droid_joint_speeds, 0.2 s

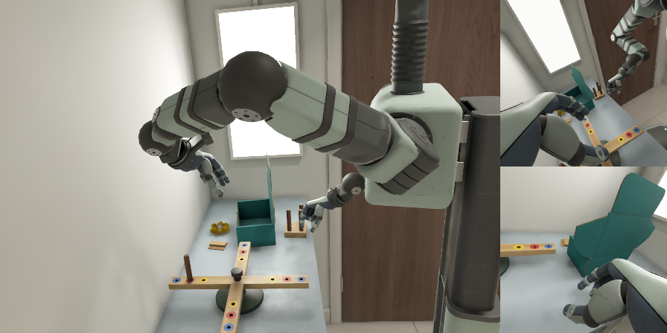R joints 28 59 64 138 -84 48 -111, 312 -186 122, 29 47 -83, 84 -54 -1, 17, tips 13 19 105, 13 60 106, 6 36 63, -8 33 56. L joints 134 38 36 94 12 -63 -67, 442 142 398, -46 -12 -88, -25 97 0, 53, tips 12 -7 105, 20 -72 106, 6 -72 105, -9 -34 55. Torso joints 811. Base. Camera 102 844 720, 33 -88 -34, -94 -32 -8

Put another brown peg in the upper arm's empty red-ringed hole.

[-1.10, 0.46, 1.25, 0.12, 0.11, -0.05, 0.20, 0.79, 0.000, 0.000, 0.000, 0.000, 0.000, 0.000, 0.000, 0.000, 0.000, 0.000, 0.000, 0.000, 0.00, 0.00, 0.00, -0.01, 0.00, -0.01, 0.01, 0.35, 0.000, 0.000, 0.000, 0.000, 0.000, 0.000, 0.000, 0.000, 0.000, 0.000, 0.000, 0.000, -0.004, 0.000, 0.000, 0.00]
